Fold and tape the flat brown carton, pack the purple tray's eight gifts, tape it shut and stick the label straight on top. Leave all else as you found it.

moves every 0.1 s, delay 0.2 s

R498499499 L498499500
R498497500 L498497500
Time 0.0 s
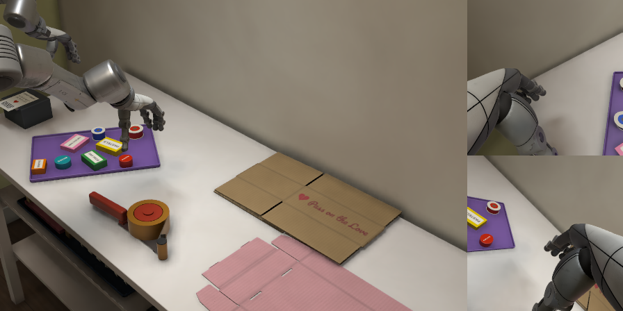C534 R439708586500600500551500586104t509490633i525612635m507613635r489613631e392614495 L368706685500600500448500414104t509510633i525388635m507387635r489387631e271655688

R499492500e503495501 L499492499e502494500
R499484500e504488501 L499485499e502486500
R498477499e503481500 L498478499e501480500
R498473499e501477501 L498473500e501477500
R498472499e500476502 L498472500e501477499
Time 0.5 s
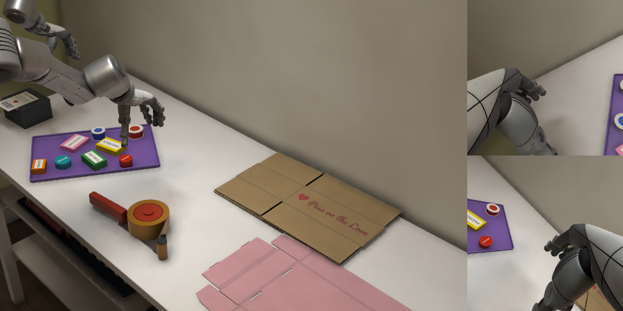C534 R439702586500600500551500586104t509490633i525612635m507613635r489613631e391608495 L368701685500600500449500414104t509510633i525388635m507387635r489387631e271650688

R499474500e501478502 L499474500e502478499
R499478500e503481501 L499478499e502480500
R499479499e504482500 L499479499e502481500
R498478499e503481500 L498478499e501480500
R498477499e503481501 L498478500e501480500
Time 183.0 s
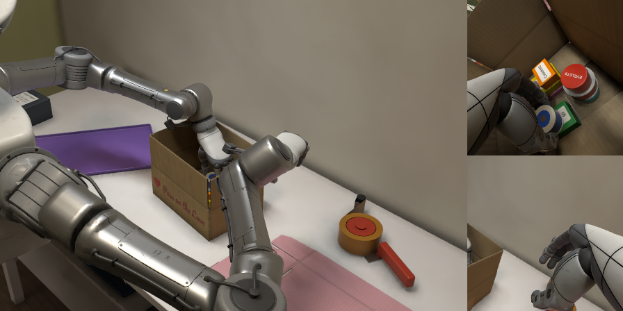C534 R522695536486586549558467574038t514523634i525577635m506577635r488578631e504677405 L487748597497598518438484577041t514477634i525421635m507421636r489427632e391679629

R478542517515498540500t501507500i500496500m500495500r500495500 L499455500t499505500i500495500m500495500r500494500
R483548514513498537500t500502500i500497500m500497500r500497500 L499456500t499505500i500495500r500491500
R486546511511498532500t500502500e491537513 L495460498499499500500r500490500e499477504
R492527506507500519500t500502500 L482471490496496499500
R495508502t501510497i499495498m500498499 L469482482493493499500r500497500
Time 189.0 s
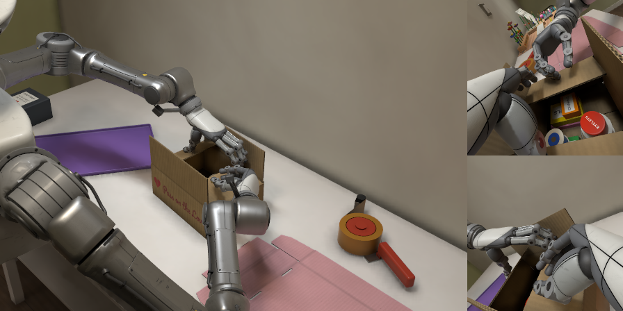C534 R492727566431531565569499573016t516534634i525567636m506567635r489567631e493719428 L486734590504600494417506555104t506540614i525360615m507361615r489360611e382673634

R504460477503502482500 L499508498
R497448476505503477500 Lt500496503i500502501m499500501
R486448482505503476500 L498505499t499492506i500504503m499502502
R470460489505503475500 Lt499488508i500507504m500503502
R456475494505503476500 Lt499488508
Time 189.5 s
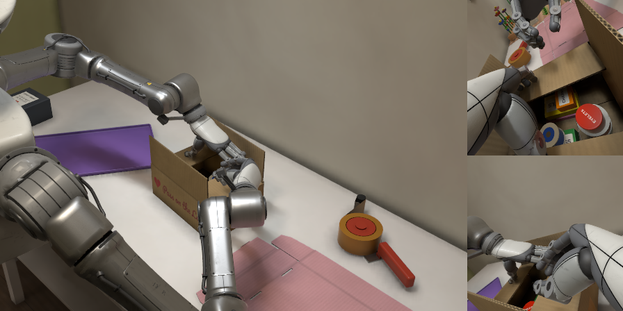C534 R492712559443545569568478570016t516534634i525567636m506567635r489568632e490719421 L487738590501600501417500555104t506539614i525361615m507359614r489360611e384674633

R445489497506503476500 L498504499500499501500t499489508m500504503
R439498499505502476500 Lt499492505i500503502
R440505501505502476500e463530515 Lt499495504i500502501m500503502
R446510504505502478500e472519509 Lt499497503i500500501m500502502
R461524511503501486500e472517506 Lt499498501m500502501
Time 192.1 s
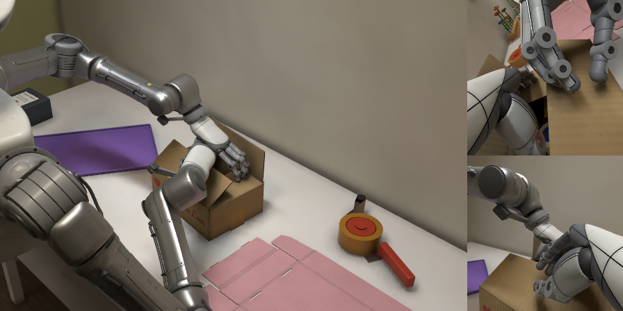C534 R472724576472570566553454571016t516534634i525567636m506567635r489566630e482734444 L487738590500600501417500555104t506538615i525362616m507360615r489360611e384674633

R502516502495500503500 L497445505497496500500t500501499i500499499m500499500e495468507
R500515500497500502500 L494438509496493499500m500499500
R499511499r499504501 L492444514492487499500t500496502i500504503m500503503r500504504
R499507500 L491457518486479498500t500493507i500508507m500507506r500507507
L491471522481471497500t501488510i500510510m500510509r500510509
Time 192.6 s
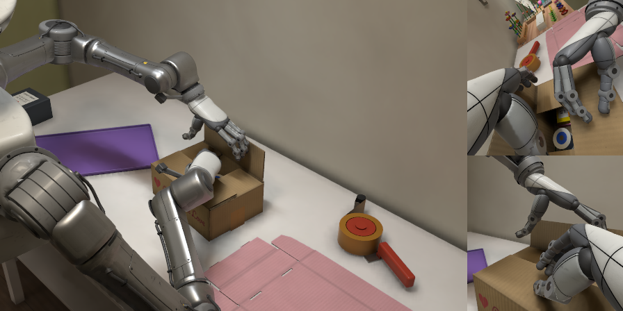C534 R474731577468573561556462574015t516535634i525567636m506567635r488568632e483733445 L485717593501600496413503549104t506538616i525361615m507360616r489360612e379661637

L490482524477464497500t501488508i500511509m500511509r500511509
Rt500498501r499501501 L493489524475461496500t501489505i500511508m500511508r500511508
Rt499497501 L499495522475460495500t501492503i500512507m500511507r500511507
L505500520475460495500i500511507m500511507r500511507
Rr500501501 L511504517474459495500t500497500i500511506m500512506r500511506
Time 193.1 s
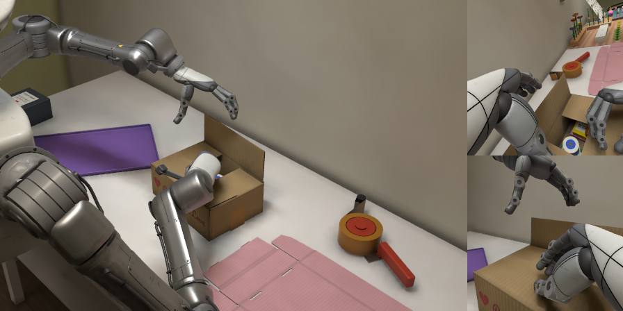C534 R474731577469573561556462574014t516536634i525567636m506567635r488568631e483733445 L482704603519592465402516488104t507522627i525376628m507375628r489375625e360668640

Rt499496501 L511505512480468496500t500496502i500511504m500512504r500512504
L507503506490483498500t501493504i500512502m500511502r500512501
Lt501491505i500510501m500510501r500511500
Rt499495501 Lt501489503i500509500m500510500r500510500
Lt502489502i500503500m500505500r500505500
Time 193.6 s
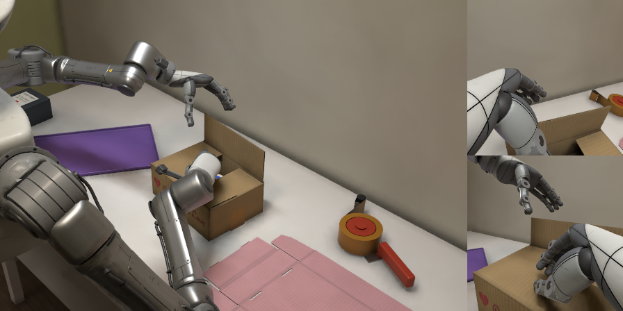C534 R474731577469573561556462574015t516536634i525567636m506567635r488568632e483733445 L487704610545576454423508437103t508514631i525395636m507393635r489394631e359685637

Lt502489501i500503500m500504500r500505500
Rr500501500 L500500499i500503500m500503500
Rt499494501 L501501498t501495499m500503500
L501501498t499501500i500500499
Lt500489501i500507500m500505500
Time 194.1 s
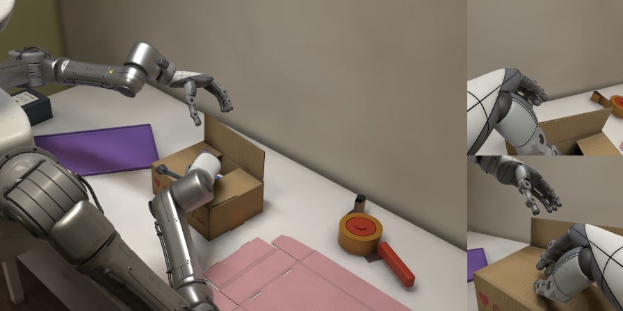C534 R474731577468573561556463574015t516536634i525567636m506567635r489568631e483733445 L487704609545577454423508437080t511498634i525403636m506402635r489403631e359686636

Rt499493501r500500501 Lt500499500i501500500m500501500
Lt500500499
L500500499i500498500
L499508500t500492500i499506500m500502500
Rt499493502 L499518501t500501500i499500500m500499500
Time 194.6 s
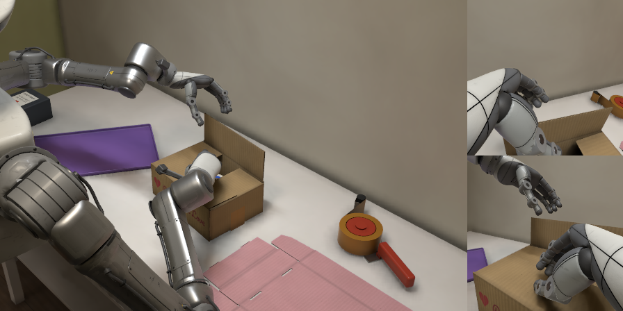C534 R474731578468573561556463574015t516535634i525567636m506567635r489568632e483733445 L487704609545577454423508437075t511495634i525404636m506404635r489403631e359686636

L497522499t500499500i500498500
L495519496t500503500
L490513491
L486507488
Rt499492502 L484504487500499500500e488506499
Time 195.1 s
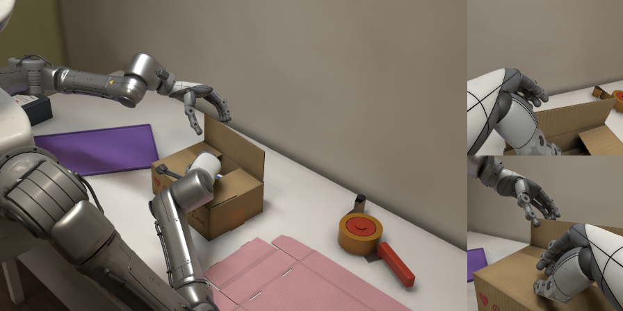C534 R474731578468573561556463574015t516535634i525567636m506567635r489568632e483733445 L486713608545577454423508437074t511494634i525404636m506404635r489403631e356692634

Rr500500499 L484505486e488505499
L485508487
Rt498491501 L485511487m500502500
L486516488m500504500
L488519490m499504500r499505501
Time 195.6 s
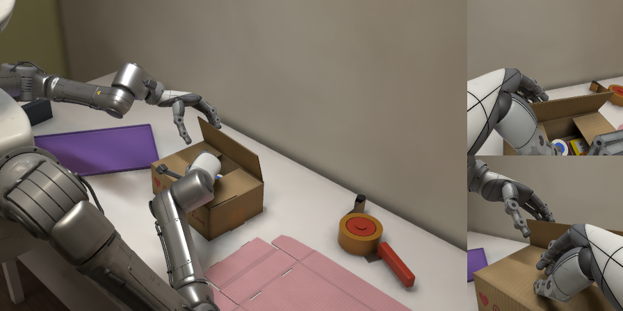C534 R474731577468573561556463574015t516536634i525567636m506567635r489567631e483733445 L477716601547576455423510437077t511495634i525403636m507401635r490399631e350696633

Rt498490502 L492520492m499504500r498506501
Rt498490502r500500501 L494521494r497506501
L497520496m499501500r497505501
R500504500t498488502i500501500m500501500r500501500 L498520498m500499500
R505492497498501500500t497484501i500504499m500505500r500505500 L498521501499500500500r496505501
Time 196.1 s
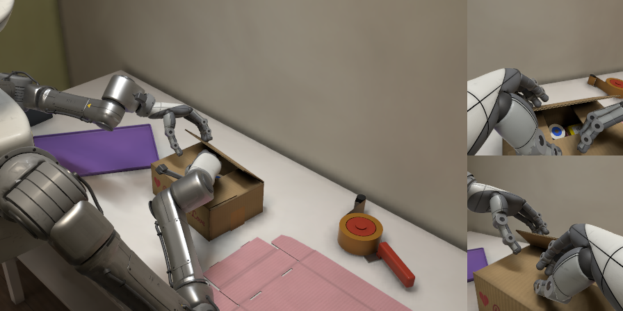C534 R474731578468573561556463574015t516535634i525567636m506567635r489567631e483733445 L473724598547577456423510437074t511495634i525403636m506405635r490402631e346703630

R514476494497502500500t497480501i500508500m500508500r500509500 L497523504500500499500
R530476487495504500500t497478499i500510500m500510500 L498518505m500499500
R545487481493507499500t499494499i500511500m500510500r500511500e528470485 Lt500502500i500499500r496501501
R554498478491508499500t500502499m500507500r500507500e526468480 Lt500497500i500502500m500501500r498498500
R556502478491508499500t501507500e522469480 L499507502t500492500i500504500m500502500r499497500
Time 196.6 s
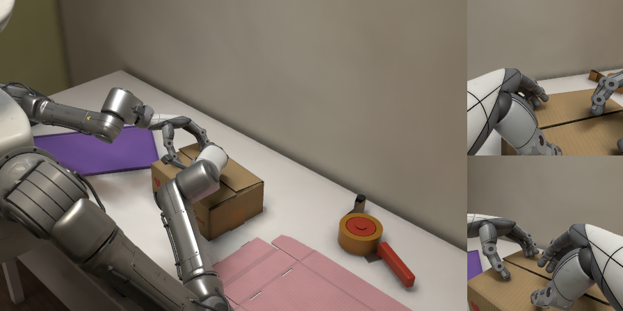C534 R486724572472577557560468573048t512513634i525578636m506577635r489577631e493724442 L473730599548576456423512437075t511494634i525403636m506404635r490406631e343707627

R556502478491508499500e520471482 Lt500489500i500506500m500503500
R555502478491509499500e518472485 Lt500491500
R556503479491509499500 Lt500494500i500501500m500501500
R556503479491508499500 Lt499499500i500498500m500499500
R556503479490508499500 Lt499501500m500498500
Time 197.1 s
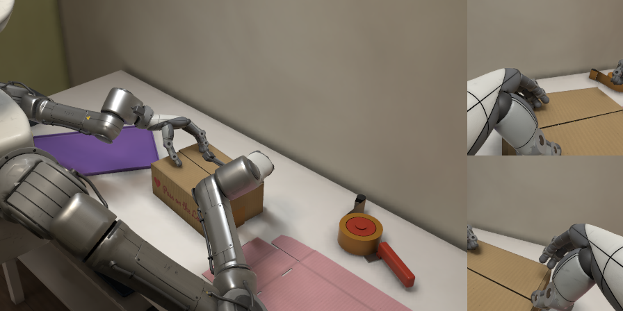C534 R516725560481586547571479567045t514520634i525582635m506581635r489582631e503708433 L472730599547576456423511437065t512489634i525409636m506407635r491404631e343707628

R556502478490509499500 Lt499502500i500497500
R555502479491509499500
R556503478491509499500 Lt499503500
R556503479491508498500 Li500499500m500499500
R555503479491508498500e510480508
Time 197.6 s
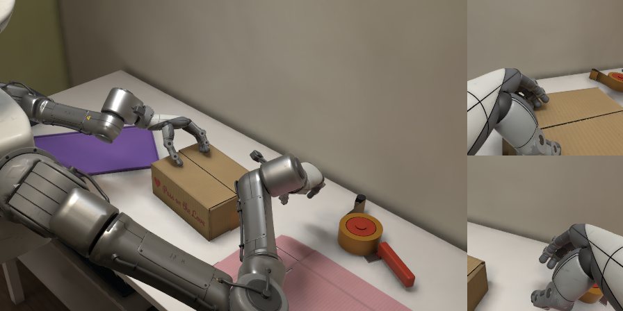C534 R543727549487592536579488560045t514520634i525582635m506581635r489582631e509696430 L472730599547576456423511437068t512490634i525405636m506405635r491405631e343707628

R555503479490508499500
R556502479490509499500 Lt499503500
R555503479491509498500
R555504479491509498500
R548510482492507498500
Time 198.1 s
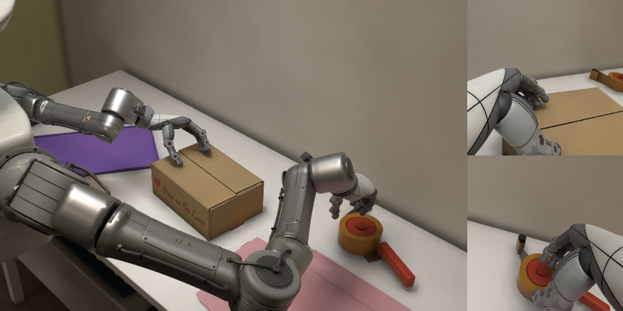C534 R573729537491597522587497549045t514520634i525582635m506581635r489582631e513687436 L473730599548576456423511437070t512490634i525405636m506404635r491405631e343707627

R539518486493506498500
R522516492495504499500 Li500499500
R508507497
hold
R498500501
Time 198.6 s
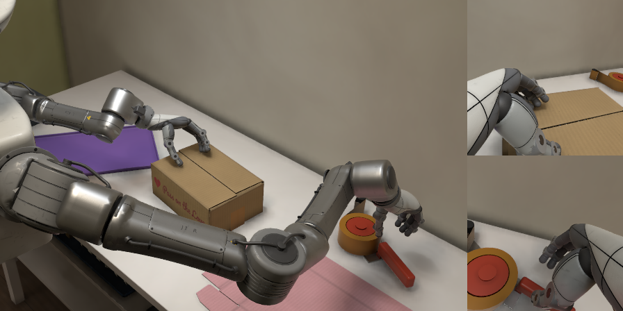C534 R594736529494599512592501540045t514520634i525582635m506581635r489582631e515686445 L473730599547576456423511437070t512490634i525404636m506404635r491405631e343707627

R498500501500500499500
hold
R499505501
R499518502
R499529502
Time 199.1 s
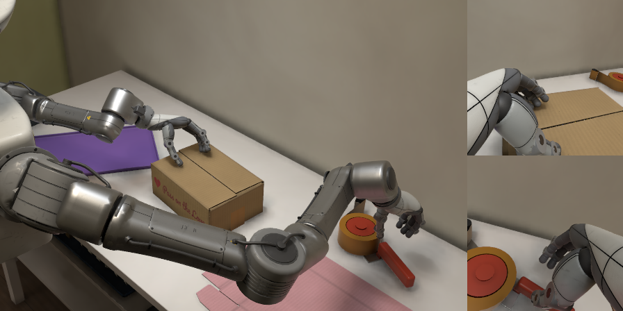C534 R594736529495599511592500539045t514520634i525582635m506581635r489582631e515686445 L473730599547576456423511437070t512490634i525404636m506404635r491405631e343707627

R498531502
R499527501
R499523501e497509507
R499517500500500499500t501504500i500497500m500497500r500497500
R499508500t501506500i500495500m500495500r500495500
